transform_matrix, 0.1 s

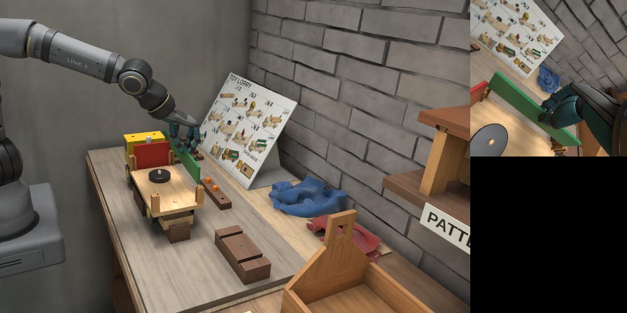R 472 -91 196, 3 2 -100, 99 -15 3, 1, tips 13 31 105, 21 44 106, 6 46 105. Camera 147 -914 576, 45 79 -41, 88 -47 6
matrix: 0.148 0.989 0.031 0.472 0.989 -0.149 0.024 -0.091 0.028 0.027 -0.999 0.196; gripper: 0.001; thumb: 0.013 0.031 0.105; index: 0.021 0.044 0.106; middle: 0.006 0.046 0.105

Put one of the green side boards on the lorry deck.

matrix: 0.148 0.989 0.031 0.472 0.989 -0.149 0.024 -0.092 0.028 0.027 -0.999 0.189; gripper: 0.000; thumb: 0.016 0.043 0.101; index: 0.019 0.037 0.104; middle: 0.005 0.043 0.103
